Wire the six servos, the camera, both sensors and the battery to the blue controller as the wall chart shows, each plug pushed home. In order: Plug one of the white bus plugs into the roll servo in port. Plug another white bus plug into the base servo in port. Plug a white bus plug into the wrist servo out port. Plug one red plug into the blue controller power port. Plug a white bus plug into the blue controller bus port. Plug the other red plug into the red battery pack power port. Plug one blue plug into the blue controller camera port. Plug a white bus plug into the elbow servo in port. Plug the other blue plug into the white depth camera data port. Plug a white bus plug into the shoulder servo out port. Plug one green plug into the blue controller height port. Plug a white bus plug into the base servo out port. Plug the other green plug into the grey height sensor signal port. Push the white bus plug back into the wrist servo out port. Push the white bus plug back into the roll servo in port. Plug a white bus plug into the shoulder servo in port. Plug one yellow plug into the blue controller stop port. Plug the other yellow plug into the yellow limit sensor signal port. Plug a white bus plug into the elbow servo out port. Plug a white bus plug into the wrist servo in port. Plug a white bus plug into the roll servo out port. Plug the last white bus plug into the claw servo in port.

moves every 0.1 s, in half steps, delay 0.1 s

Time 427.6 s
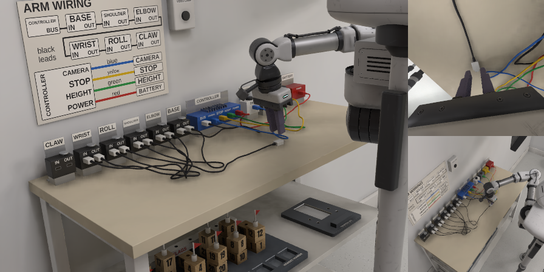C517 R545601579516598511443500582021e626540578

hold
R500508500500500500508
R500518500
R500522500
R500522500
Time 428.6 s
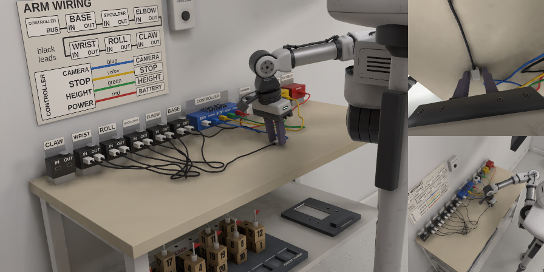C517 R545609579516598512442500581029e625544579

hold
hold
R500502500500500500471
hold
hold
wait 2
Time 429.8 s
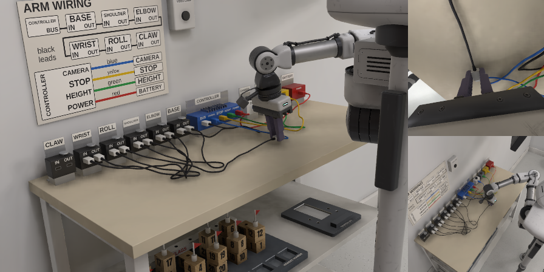C517 R545605579516598511441500581017e626544579

R477410489500482500500e480460493
R456422478500478500500e456464505
R435438468500476498500e433466514
R422454459500474498500e418470518
R417462456500472500500e413474515
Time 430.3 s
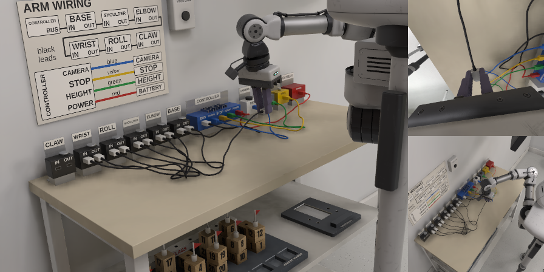C517 R534584573514598515427500568017e617533578

R415466457500472502500e414478510
R415470455499470502500e411482507
R415476455500468500500
R415484453500468500500
R414492451500466502500e403514507
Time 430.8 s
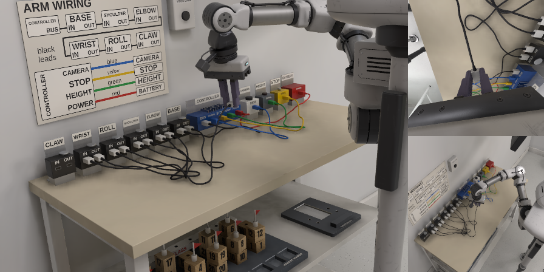C517 R510576560510598518410501544017e592527581

R414498451500466502500e400530510
R414500451500466500500
R414500451500464500500
R414500449500464502500
R414502451500464502500
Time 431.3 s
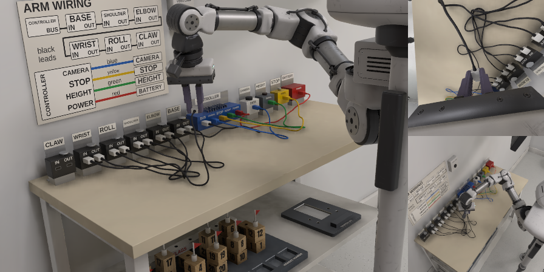C517 R487575546503598520401501513017e565531580

R414502451500464500500e421504470
R414500451499466502500e424504465
R414498451499466502500e425506461
R414500451500466502500e426508456
R414500449500466502500e427510452
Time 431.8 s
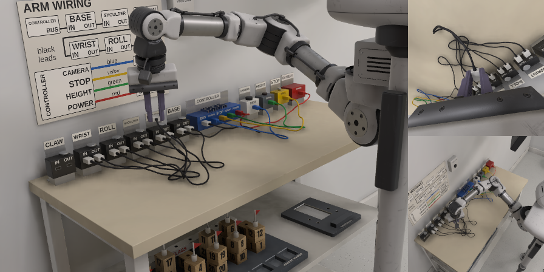C517 R463575532497598519402501480017e542533571

R412504451500468502500e428514449
R412508458500468502500e432516449
R411518464500470502500e438520447
R410528470500472502500e442524446
R408536477500474502500e444532446
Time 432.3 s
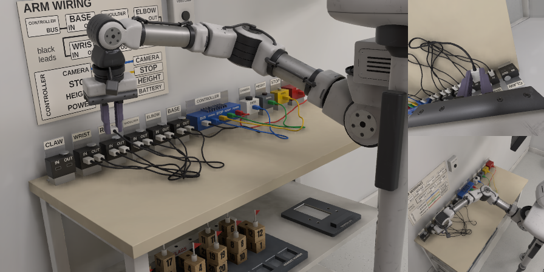C517 R440578520491598518412501452017e523537556

R409542481499474502500e443536444
R414552486499476502500e450540446
R423562490500480502500e457540449
R440568498500486502500e468540462
R461568509500492502500e484536485
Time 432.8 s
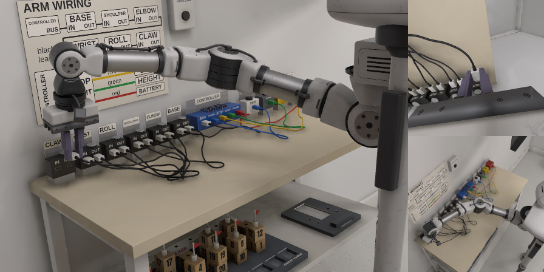C517 R417592515488598515425501434017e509547540

R478552520500496502500
R484526520
R489510515
hold
R499500502
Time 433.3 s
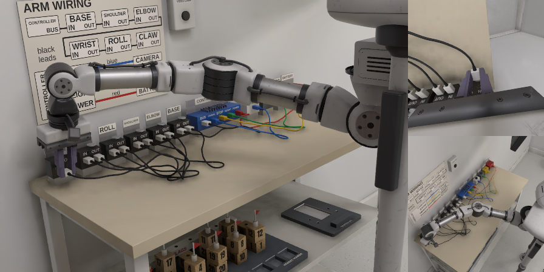C517 R412601518486598515427500432017e505553537

hold
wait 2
R494498508498500500500
R487498513498500499500
R489500513498500499500
R492502508
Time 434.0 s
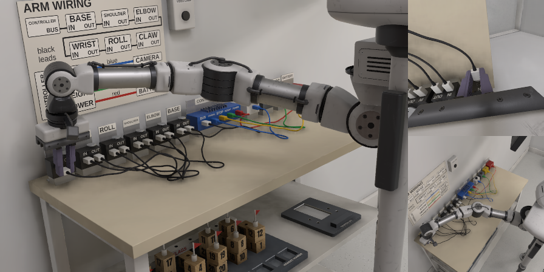C517 R410601520487598514427500432017e505554536

R492500508
R492500508
R487500513
R484500518
R484500518
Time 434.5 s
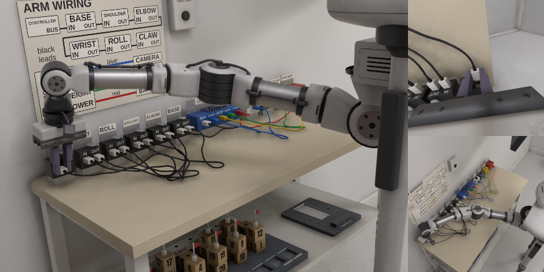C517 R408601522488598513427500432017e503555533

hold
R495500505
R500500500
R502500500
hold
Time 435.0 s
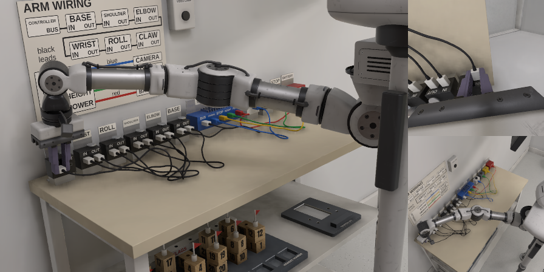C517 R407601523487598513427500432017e503555532

hold
R500500500500500500513
hold
hold
hold
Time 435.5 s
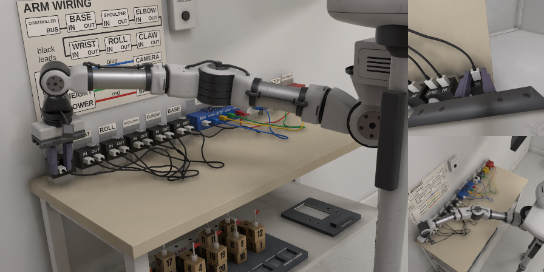C517 R407601523486598513427499431030e503555533

R502496500
R505474497
R508450492
R520440479
R534442469e517460519
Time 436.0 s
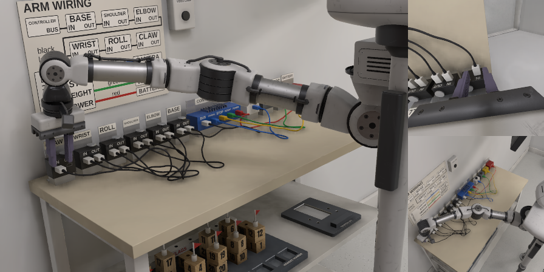C517 R409594522486598513427499432030e504552532

R553454456e528460539
R571468444e533468550
R580480440e533476550
R583486437e531480542
R583488437501500498500e525480529
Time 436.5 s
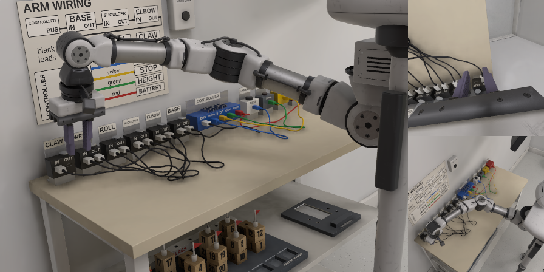C517 R426584508486598514427499431030e511543543

R582488437e521480520
R578486438e518482514
R575488443e515484511
R561490454
R543494467
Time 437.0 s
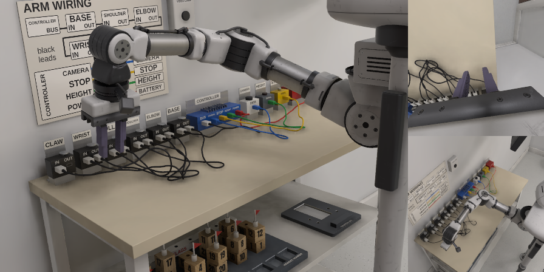C517 R448580492486598515427500431030e517538549

R522498482
hold
R501500498
R500500498500500500500
hold
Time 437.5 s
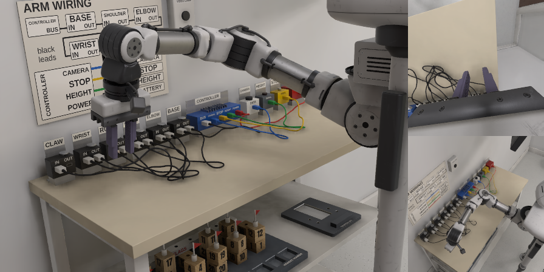C517 R452580489487598514427500431030e518537549

hold
hold
hold
hold
hold
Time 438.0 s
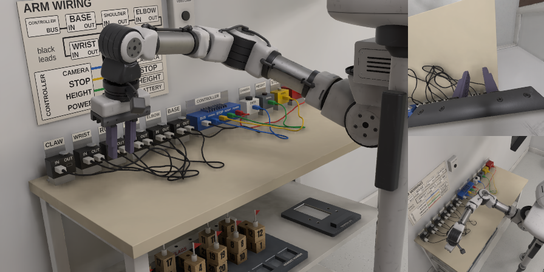C517 R452580489486598514427500431030e517537549

hold
hold
hold
hold
hold
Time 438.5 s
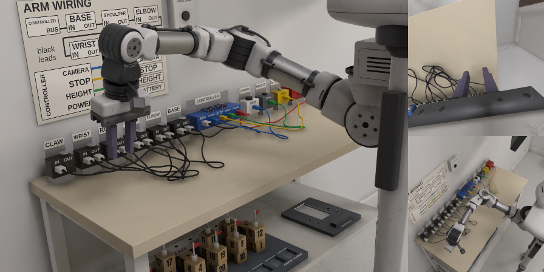C517 R452580489486598514427500431030e517537549

done
